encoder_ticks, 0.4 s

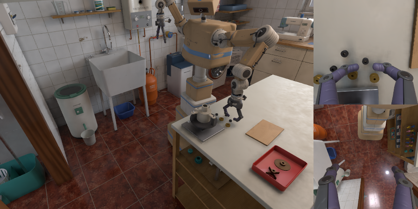R joints 147 0 -109 82 -84 58 75, 337 -83 387, 0 0 -100, 0 100 0, 126, tips 0 -74 146, 0 74 147. L joints 2 108 -50 107 -39 5 18, 175 590 23, 0 -1 -100, -14 99 -1, 29, tips 0 23 130, 0 -23 131. Torso joints 517. Base. Camera 898 1208 702, -30 -78 -55, -92 39 -5
3724,2045,808,2975,1096,2711,2901,126,0,-74,146,0,74,147,2076,3279,1477,3263,1606,2111,2258,29,0,23,130,0,-23,131,517,0,0,2048

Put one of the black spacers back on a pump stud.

3725,2045,808,2975,1096,2711,2901,126,0,-74,146,0,74,147,2058,3230,1485,3238,1607,2072,2240,23,0,20,129,0,-17,129,517,0,0,2048
